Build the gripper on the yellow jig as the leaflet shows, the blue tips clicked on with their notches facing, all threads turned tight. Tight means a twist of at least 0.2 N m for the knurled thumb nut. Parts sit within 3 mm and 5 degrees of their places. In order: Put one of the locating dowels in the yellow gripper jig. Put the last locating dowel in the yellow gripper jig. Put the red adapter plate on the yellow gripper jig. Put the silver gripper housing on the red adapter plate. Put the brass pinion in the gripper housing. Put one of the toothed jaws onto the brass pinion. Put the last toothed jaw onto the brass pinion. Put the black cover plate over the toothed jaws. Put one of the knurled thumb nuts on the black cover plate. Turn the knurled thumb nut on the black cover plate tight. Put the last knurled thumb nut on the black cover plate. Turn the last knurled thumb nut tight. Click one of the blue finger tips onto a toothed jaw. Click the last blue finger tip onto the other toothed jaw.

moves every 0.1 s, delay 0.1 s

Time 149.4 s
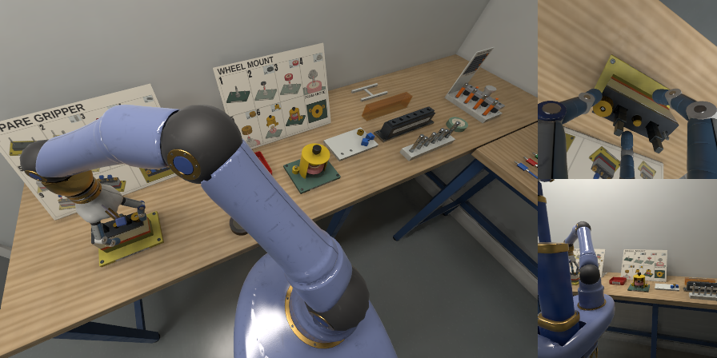C554 R406642316500600499409500458073t500456647i539523647m461522647e481553300 E486554

R484501504t500498500
R498500488t500496501
R506499483
R505500482t500499500
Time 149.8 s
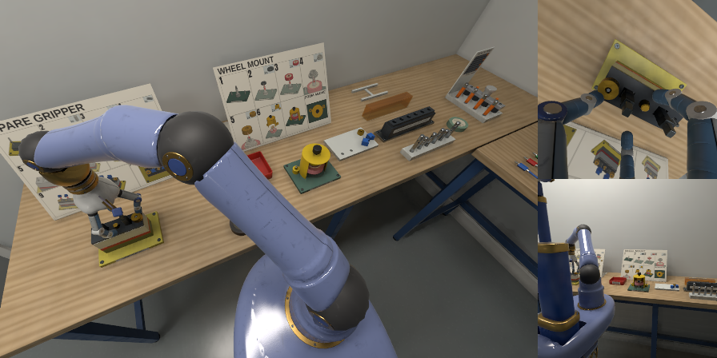C554 R401642319501600499409500458074t500455647i539523647m461522647e477557302 E486554

R501499479
R499499482t500508499
R508499499t500511499
R516500518t500512499
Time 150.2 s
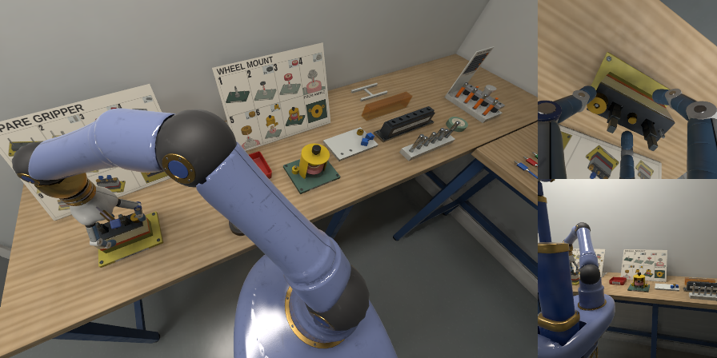C554 R403642312501600499409500458079t500447647i539523647m461522647e478555299 E486554

R501500526t500508499
R481500522t500502500
R484501504t500497501
R498500488
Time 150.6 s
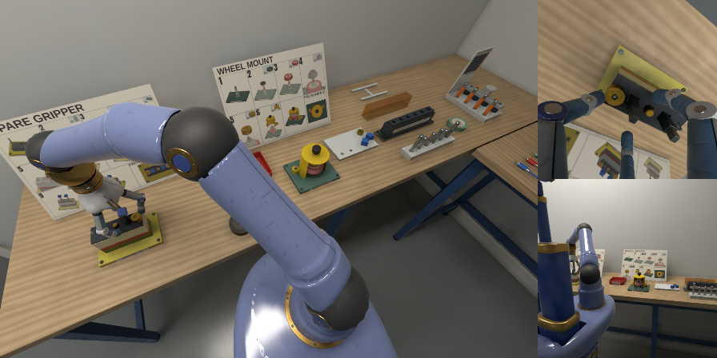C554 R402642321501600499409500458071t500459646i539523647m461522647e478557303 E486554

R506499483
R505500482
R501499479
R499499481t500508499
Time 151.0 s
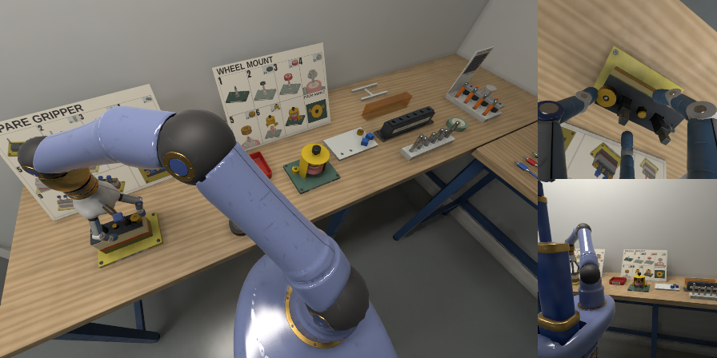C554 R403642316501600500409500458078t500449647i539523647m461522647e478556300 E486554

R508499498t500511499
R516500518t500512499
R501500527t500508499
R481500522t500502500
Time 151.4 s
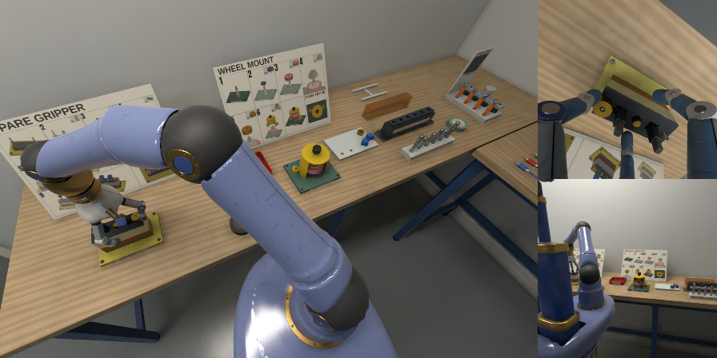C554 R406642316500600499409500458073t500456646i539523647m461522647e481553301 E486554

R484501504t500497500
R498500488
R505498483
R505499482t500499500
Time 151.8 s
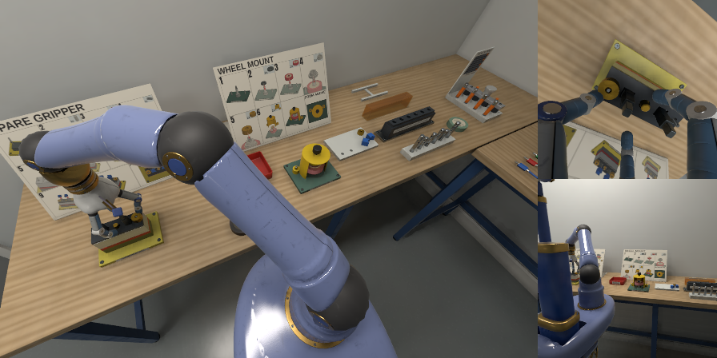C554 R401642319501600499409500458074t500455646i539523647m461522647e477557302 E486554

R502499478t500503500
R501499479t500507500
R508500498t500511500
R517500518t500512500
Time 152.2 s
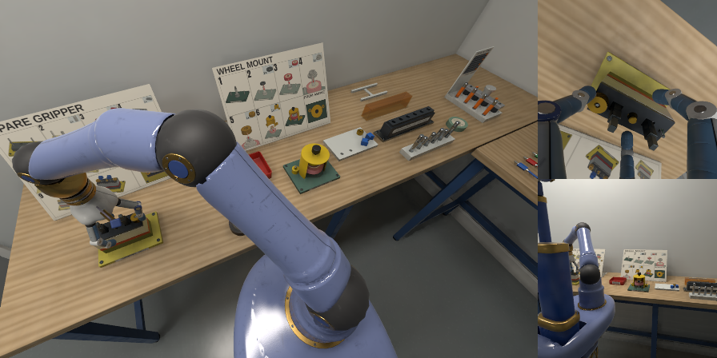C554 R403642312501600499409500458079t500448647i539523647m461522647e478555299 E486554

R509500525
R494500520t500502500
R485500511t500497500
R485500503
